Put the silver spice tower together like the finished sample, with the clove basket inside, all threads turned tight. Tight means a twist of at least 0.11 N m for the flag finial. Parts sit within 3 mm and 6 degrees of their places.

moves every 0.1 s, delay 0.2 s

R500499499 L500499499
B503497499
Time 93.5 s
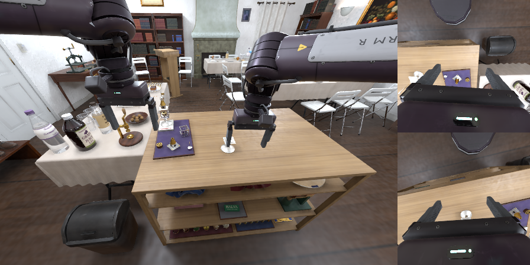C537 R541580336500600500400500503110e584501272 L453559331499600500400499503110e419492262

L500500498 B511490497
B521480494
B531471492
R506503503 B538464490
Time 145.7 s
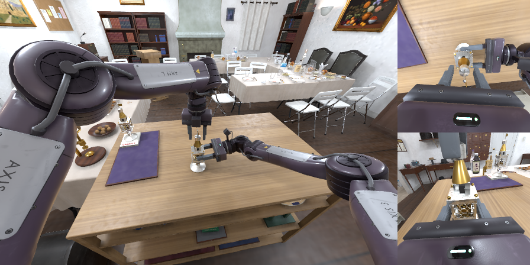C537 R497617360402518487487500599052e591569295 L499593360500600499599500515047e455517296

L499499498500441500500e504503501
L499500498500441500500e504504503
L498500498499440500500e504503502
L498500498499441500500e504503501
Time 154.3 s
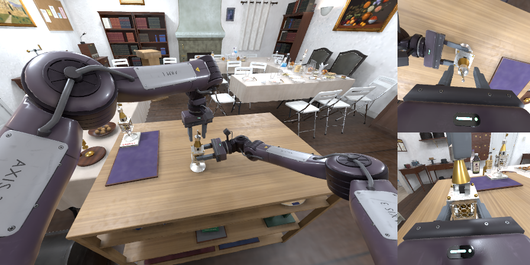C537 R497617360402518487487500599052e591569295 L499593360500600500406500465039e455520298

hold
hold
L498500498500504500494
L498500498501525499500
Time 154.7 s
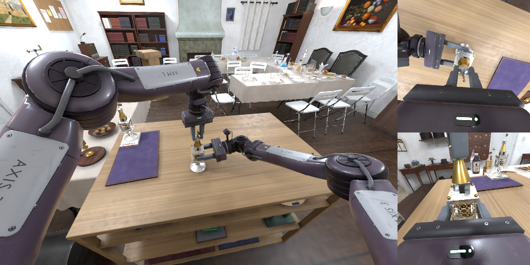C537 R497617360402518487487500599052e591569295 L499593360499600500406499465024e455520298

L498500498501547499500
L498500498500557500500e506491493
L498500498500559500500
L498500498500559500500
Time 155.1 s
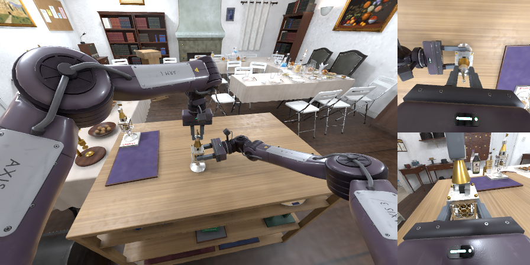C537 R497617360402518487487500599052e591569295 L499593360500600501401500513024e454516296

L498500498501559500500
L498500498501558500500e505498498
L498500498501558500500e504502501
L498500499501559500500e505503502
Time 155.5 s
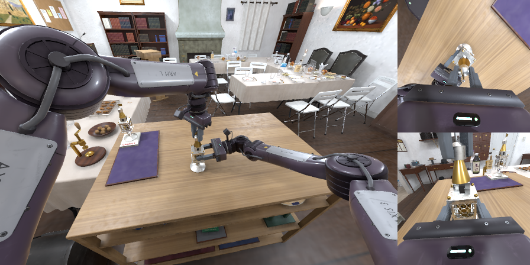C537 R497616360402518487487500599052e591569295 L499593360501600500448500586024e455512293

L498500499501560500500e505502501
L498500499501559500500e505502501
L498500498501559500500e505503502
L498500499501559500500e504504502
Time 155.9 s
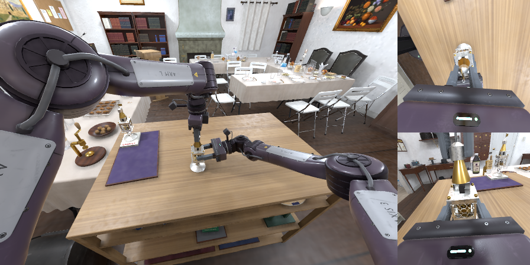C537 R497616360402518487487500599052e591569295 L499593360501600500535500594024e456512293

L498500499500559500500e504504502
L499500499500559500500e504504502
L499500499500559499500e503504502
L498500498500559499500e502504502
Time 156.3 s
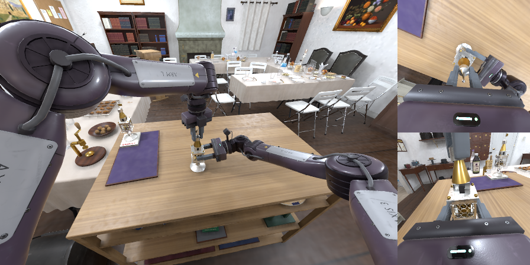C537 R497617360402518487487500599052e591569295 L499593360500600499595500531024e456512293

L498500499501559499500e502505503
L498500499501559499500e502505503
L498500499500559500500e503505503
L499500499500559500500e504504503
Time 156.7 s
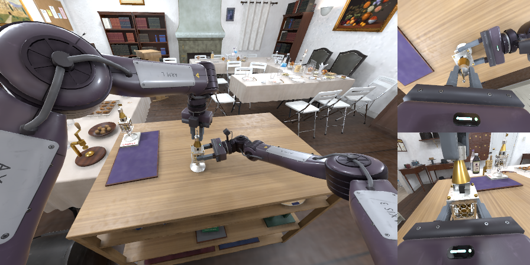C537 R497616360402518487487500599052e591569295 L499593360500600500584500445024e456513293

L499500498500559500500e503504502
L499500498500560500500e503503500
L498500499500559499500e503501500
L498500498500559499500
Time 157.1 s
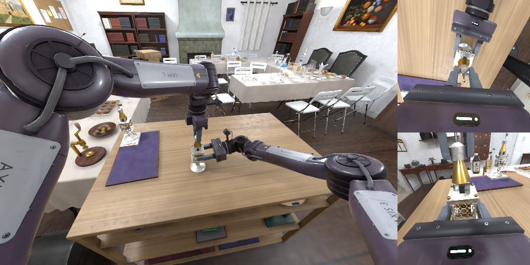C537 R497617360402518487487500599052e591569295 L499593360499600500509500400024e456513293

L498500498500555500500
L499500498500534500500
L499500498500512500500
hold
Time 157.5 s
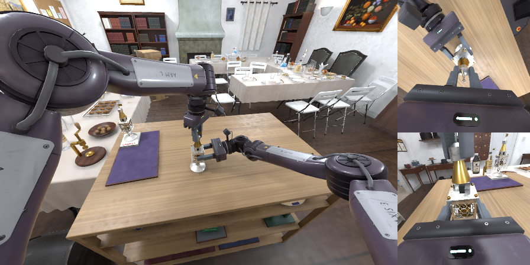C537 R497617360402518487487500599052e591569295 L499593360500600500433500426024e457510291

hold
L498500498500500500523
hold
hold
hold
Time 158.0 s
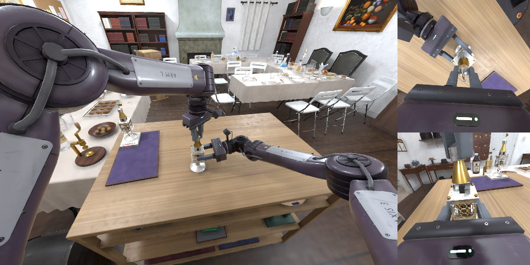C537 R497617360402518487487500599052e591569295 L499593360500600500429500429024e457509290

hold
hold
L499499499500487500500
L499499499500465500500
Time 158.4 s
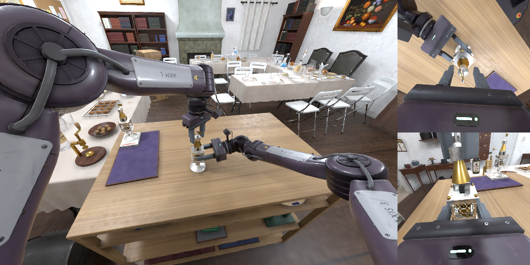C537 R497617360402518487487500599052e591569295 L498594360500600500430500429047e457510290

L499500499500450500500
L499500499500446500500
L499500498500446500500
L499500498500445500500
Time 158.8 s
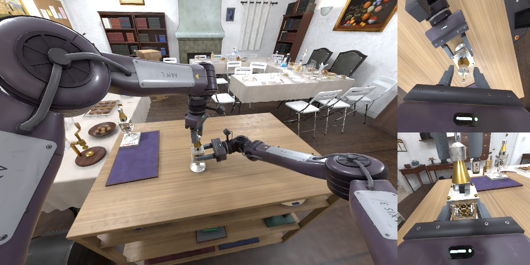C537 R497617360402518487487500599052e591569295 L499594360500600500478500403047e456513293

L498500498500445500500
L498499498500446500500e504507504
L499499498500446500500e505502500
L499500498500445500500e505502501
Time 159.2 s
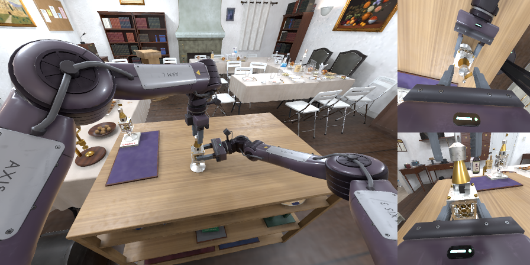C537 R497617360402518487487500599052e591569295 L499594360500600500557500418047e455517296

L499500498500445500500e504504502
L498500498500446500500e504504503
L499499498500446500500e504503501
L499499498500445500500e504502501
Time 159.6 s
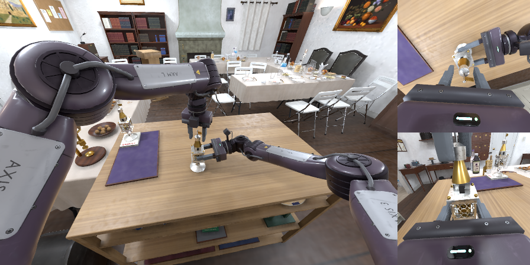C537 R497616360402518487487500599052e591569295 L499593360500600500599500487047e455517296

L499500498500445500500e503502501
L498500499500445500500e503503502
L498500499500445500500e503504502
L499500498500445500500e503503501
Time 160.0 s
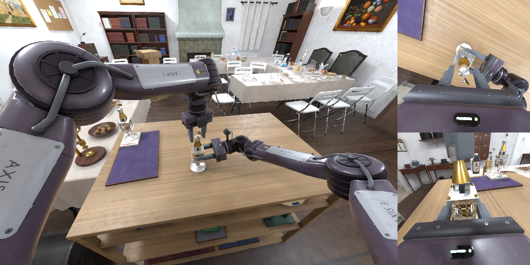C537 R497617360402518487487500599052e591569295 L499594360500600500576500565047e455517296

L499500498500458500467e504502500
L498499498500480500500
hold
hold
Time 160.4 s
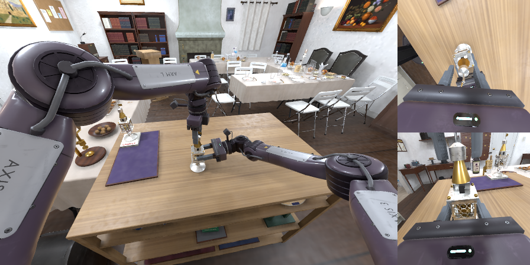C537 R497617360402518487487500599052e591569295 L499594360500600500518500598047e455517296

hold
hold
hold
hold
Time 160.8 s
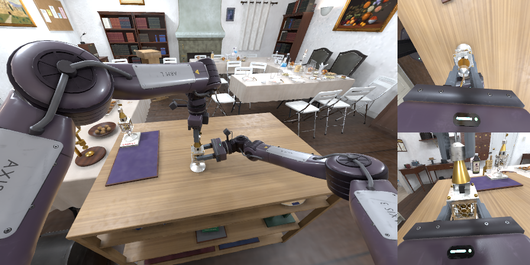C537 R497617360402518487487500599052e591569295 L499593360500600500517500599024e455517296

L499500498500512500500
L499500498500534500500
L499500498500548499500
L499500498500553499500
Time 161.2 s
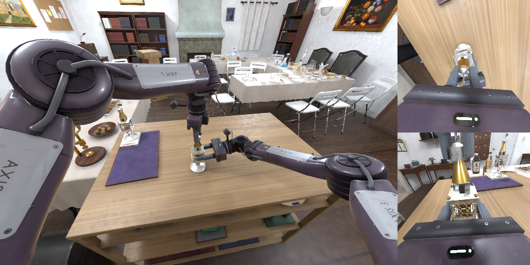C537 R497617360402518487487500599052e591569295 L499594360500600500540500592024e455515295

L499500498500554500500e505500498
L499500498501554500500e504504502
L498500498500553500500e503504502
L498500498500553500500e504503501
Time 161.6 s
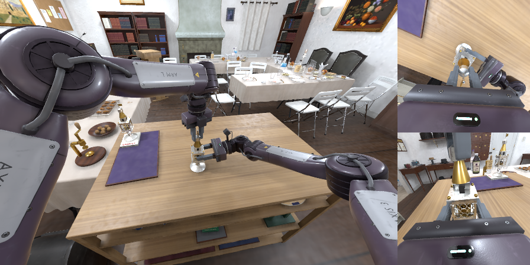C537 R497616360402518487487500599052e591569295 L499593360500600500594500534024e456513294

L498500498500554500500e504502500
L498500498500554500500e504502500
L498500498500554500500e503503501
R499499499 L498500498500554500500e502504502
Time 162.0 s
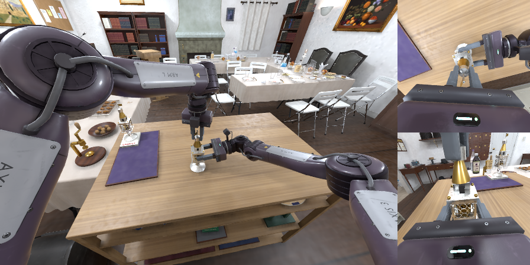C537 R497617360402518487487500599052e591569295 L499594360500600500593500464024e456513293

L498500498500554500500e502503501
L498500498500554499500e502503501
L498500498500554500500e502503501
L498500499500554500500e503503502
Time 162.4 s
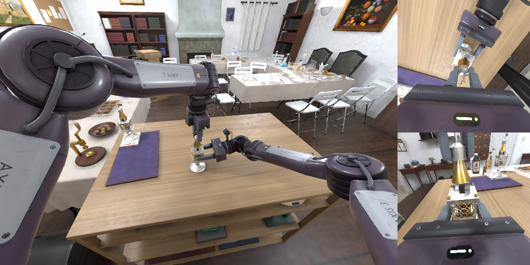C537 R497617360402518487487500599052e591569295 L499594360499600500538500408024e456513293

L499500499500542500500
L499500498500521500500
hold
hold
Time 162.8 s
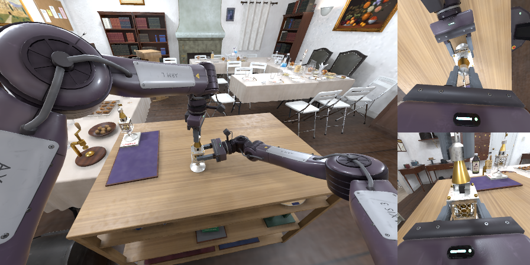C537 R497617360402518488487500599052e591569295 L499594360499600500471500404024e456512293

L499500498500521499500
L499500498500539499500
L498500498500529500500
L499500498500511500500
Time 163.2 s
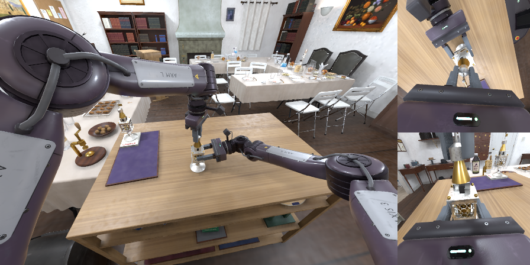C537 R497617360402518488487500599052e591569295 L499594360500600501445500417024e456510291

hold
hold
R499499499500499500522 L498500498500500500524
hold
hold
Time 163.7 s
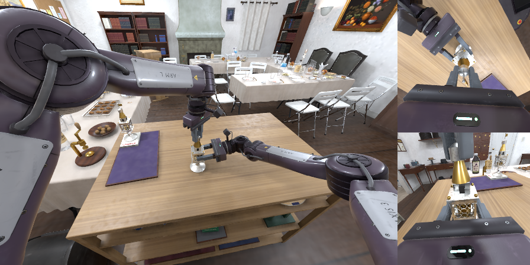C537 R497617360402518488487500599052e591569295 L499594360500600500437500422024e457510291

hold
R499499498
L499499499
R504498499 L499493499
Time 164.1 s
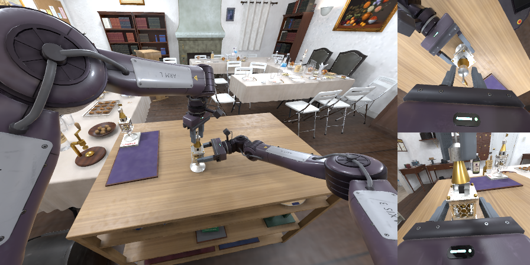C537 R497617360402518487487500599074e591569295 L498594360500600500437500422048e457510291

R512497500 L499484499
R523495502 L499472498
R534493503 L499462497
R540491504 L495461490499500499500e504491490
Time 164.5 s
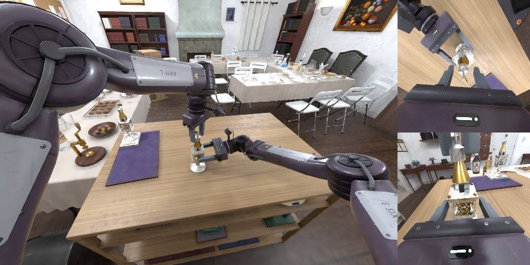C537 R501616360402518487487500599074e594568294 L498589360500600500437500422048e458508288

R540491504 L488468477497500496500
R534492503 L484477472496500495500
R523494502 L484485476496500496500
R514496501 L490492484497500497500
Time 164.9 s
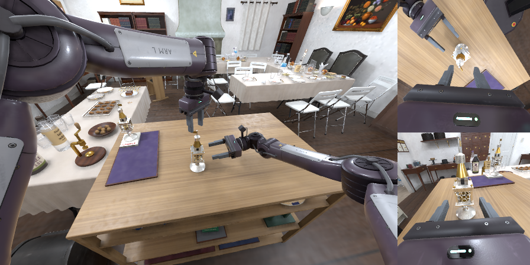C537 R518613363402518487487500599074e599567291 L495574354503600498437501422048e451500282

L496497493
hold
hold
hold
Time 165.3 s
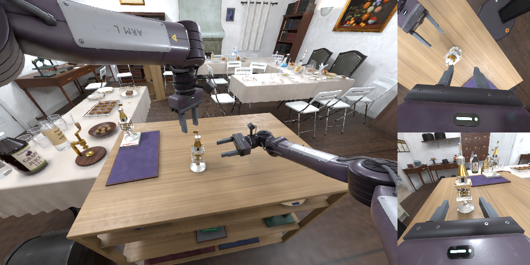C537 R524612364402518487487500599074e600567290 L493571349507600495437500422048e447498281

hold
hold
R498499498
hold
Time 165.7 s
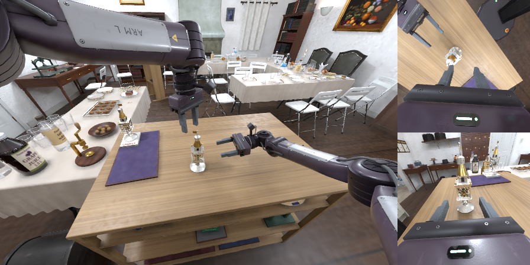C537 R524612364402518487487500599074e600567290 L493571349506600495437500422048e447498281

hold
L498499499
hold
hold
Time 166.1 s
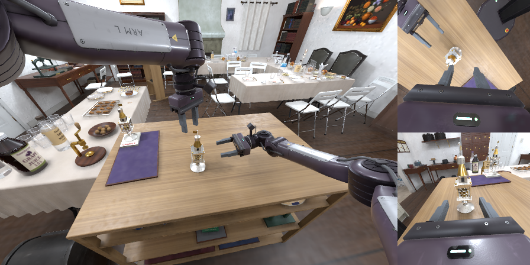C537 R523612363402518487487500599074e600567290 L492571349506600495437500422048e447498281

hold
hold
hold
hold
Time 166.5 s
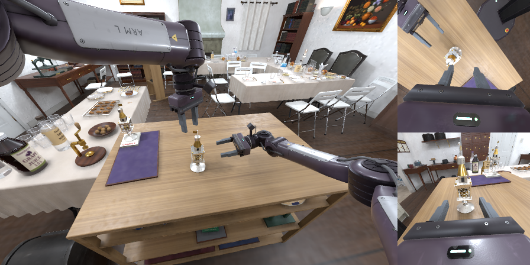C537 R523612363402518487487500599074e600567290 L492571349506600495437500422048e447498281

hold
hold
hold
hold
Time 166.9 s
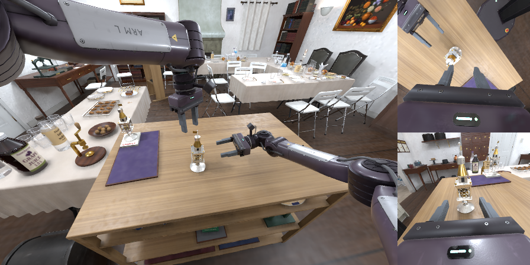C537 R523612363402518487487500599074e600567290 L492571349506600495437500422048e447498281

done
